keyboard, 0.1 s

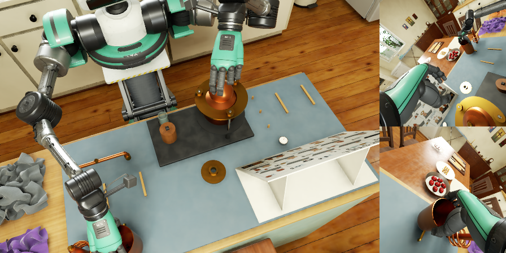R -239 803 127, 0 100 0, 31 0 -95, 76, tips 16 1 125, 21 92 125, 3 93 125, -13 88 122, -28 90 109. L 39 587 484, -2 99 -14, 18 14 97, 37, tips 16 -20 124, 24 -73 126, 6 -73 125, -9 -40 66, -21 -39 59. Base. Camera 929, -6 85 52, 100 7 0

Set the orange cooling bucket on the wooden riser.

R> d3 r9 w10 x15 L> x1
